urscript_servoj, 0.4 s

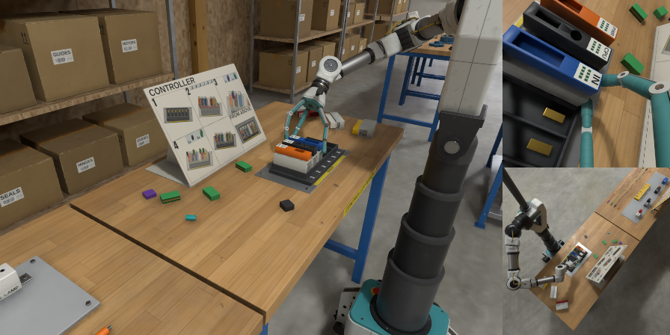R joints 62 52 -94 102 -70 34 -154, 446 16 927, 4 74 -68, 100 -2 3, 87, tips 0 -109 193, 18 11 199, -16 11 199. Torso joints 460. Base. Camera -15 967 1398, 48 -74 -48, -83 -55 2
servoj([1.0847, 0.9051, -1.6414, 1.7751, -1.2196, 0.5988, -2.6854])
rq_move(128)
set_thumb([0.000, -0.109, 0.193])
set_index([0.018, 0.011, 0.199])
set_middle([-0.016, 0.011, 0.199])
set_torso([0.460])
set_base([0.000, 0.000, 0.0000])

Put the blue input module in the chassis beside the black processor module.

servoj([1.0867, 0.9046, -1.6367, 1.7685, -1.2103, 0.6043, -2.6881])
rq_move(101)
set_thumb([0.000, -0.137, 0.176])
set_index([0.016, 0.008, 0.199])
set_middle([-0.019, 0.008, 0.200])
